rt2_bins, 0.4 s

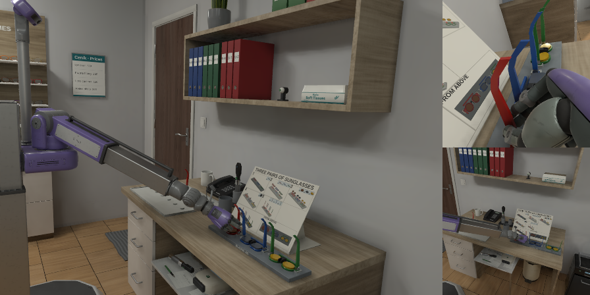R 663 -714 68, 80 -2 -61, -4 -100 -2, 4, tips 15 37 122, 23 56 121, 7 57 123, -7 28 65, -16 30 56. Base. Camera -194 -1818 618, 56 82 -15, 83 -56 4

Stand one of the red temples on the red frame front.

0 110 129 130 128 128 128 204 128 121 128 128 135 129 128 134 128 127 128 132 127 128 131 128 128 128
